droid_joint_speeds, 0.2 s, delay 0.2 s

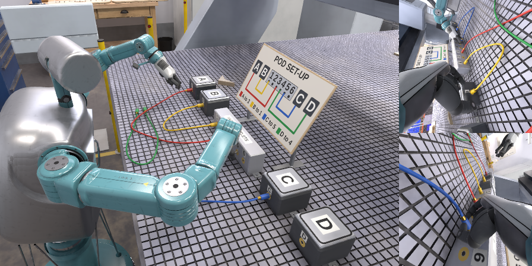R joints 107 39 -87 88 102 -52 -52, 634 -111 25, 42 0 -91, 0 100 0, 3, tips 18 33 106, 18 58 108, 7 45 62. L joints 110 73 -70 114 97 -67 -36, 536 293 128, 45 17 -88, -34 94 0, 14, tips 17 -27 106, 17 -68 108, 7 -43 74. Torso joints 178. Base. Camera 259 -858 677, 27 79 -56, 95 -31 1

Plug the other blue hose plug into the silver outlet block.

[-0.02, -0.04, 0.02, -0.10, 0.03, -0.02, -0.07, 1.00, 0.000, 0.000, 0.000, 0.000, 0.000, 0.000, 0.000, 0.000, 0.000, 0.00, 0.00, 0.00, -0.01, 0.00, 0.00, 0.00, 0.85, 0.000, 0.000, 0.000, 0.000, 0.000, 0.000, 0.000, 0.000, 0.000, 0.000, 0.000, 0.000, 0.00]
